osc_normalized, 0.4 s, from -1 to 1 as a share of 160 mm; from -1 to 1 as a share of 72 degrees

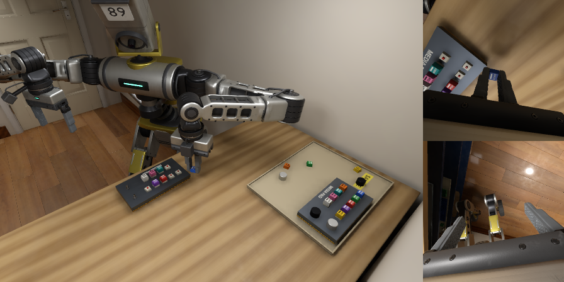R 306 -175 138, 0 0 -100, 0 -100 0, 110. L 270 280 55, 0 0 -100, 2 100 0, 17. Base. Camera 775 509 563, -76 -26 -59, -32 95 0

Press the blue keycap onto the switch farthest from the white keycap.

[0.000, 0.000, 0.000, 0.000, 0.000, 0.000, -1.00, 0.028, -0.294, 0.001, -0.001, 0.000, -0.359, 0.84, 0.000, 0.000, 0.000]
